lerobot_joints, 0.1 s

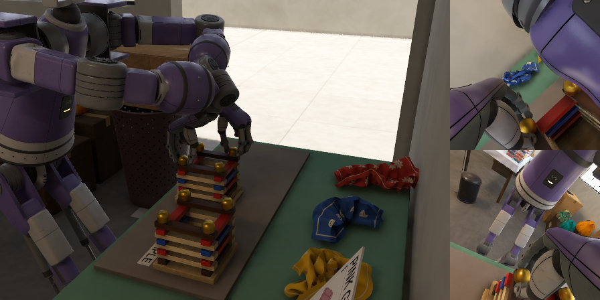R joints 113 19 -100 81 125 -91 -111, 417 -24 140, 1 0 -100, -98 18 0, 22, tips 15 29 124, 24 65 126, 7 65 126, -10 40 66. L joints 113 41 -102 115 46 -67 77, 515 77 139, 0 0 -100, -99 17 0, 21, tips 15 -28 125, 24 -65 126, 6 -65 126, -10 -40 66. Torso joints 443. Base. Camera 922 -1007 634, -34 85 -39, 93 37 1
{"right_j1.pos": 112.6, "right_j2.pos": 18.8, "right_j3.pos": -100.4, "right_j4.pos": 81.0, "right_j5.pos": 124.7, "right_j6.pos": -90.9, "right_j7.pos": -110.8, "right_grip.pos": 23, "right_thumb_x.pos": 14.6, "right_thumb_y.pos": 28.7, "right_thumb_z.pos": 124.4, "right_index_x.pos": 23.9, "right_index_y.pos": 65.5, "right_index_z.pos": 125.7, "right_middle_x.pos": 6.7, "right_middle_y.pos": 65.5, "right_middle_z.pos": 125.9, "right_ring_x.pos": -9.8, "right_ring_y.pos": 40.1, "right_ring_z.pos": 66.0, "left_j1.pos": 112.6, "left_j2.pos": 40.9, "left_j3.pos": -101.6, "left_j4.pos": 115.4, "left_j5.pos": 46.3, "left_j6.pos": -66.7, "left_j7.pos": 76.9, "left_grip.pos": 22, "left_thumb_x.pos": 15.0, "left_thumb_y.pos": -28.4, "left_thumb_z.pos": 124.5, "left_index_x.pos": 23.9, "left_index_y.pos": -64.7, "left_index_z.pos": 125.9, "left_middle_x.pos": 5.9, "left_middle_y.pos": -64.6, "left_middle_z.pos": 126.0, "left_ring_x.pos": -9.9, "left_ring_y.pos": -40.0, "left_ring_z.pos": 66.0, "t1.pos": 442.9, "forward.pos": 0.0, "left.pos": 0.0, "turn_left.pos": 0.0}

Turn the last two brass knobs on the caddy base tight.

{"right_j1.pos": 112.5, "right_j2.pos": 18.8, "right_j3.pos": -100.4, "right_j4.pos": 80.8, "right_j5.pos": 124.6, "right_j6.pos": -90.9, "right_j7.pos": -110.9, "right_grip.pos": 6, "right_thumb_x.pos": 15.6, "right_thumb_y.pos": 28.7, "right_thumb_z.pos": 124.4, "right_index_x.pos": 23.9, "right_index_y.pos": 64.5, "right_index_z.pos": 125.7, "right_middle_x.pos": 6.7, "right_middle_y.pos": 63.5, "right_middle_z.pos": 125.9, "right_ring_x.pos": -9.8, "right_ring_y.pos": 40.1, "right_ring_z.pos": 66.2, "left_j1.pos": 112.4, "left_j2.pos": 40.9, "left_j3.pos": -101.7, "left_j4.pos": 115.5, "left_j5.pos": 46.1, "left_j6.pos": -66.6, "left_j7.pos": 77.0, "left_grip.pos": 6, "left_thumb_x.pos": 15.0, "left_thumb_y.pos": -29.4, "left_thumb_z.pos": 123.5, "left_index_x.pos": 23.9, "left_index_y.pos": -62.7, "left_index_z.pos": 124.9, "left_middle_x.pos": 5.9, "left_middle_y.pos": -62.6, "left_middle_z.pos": 125.0, "left_ring_x.pos": -9.9, "left_ring_y.pos": -40.2, "left_ring_z.pos": 65.8, "t1.pos": 442.8, "forward.pos": -0.1, "left.pos": 0.0, "turn_left.pos": 0.0}
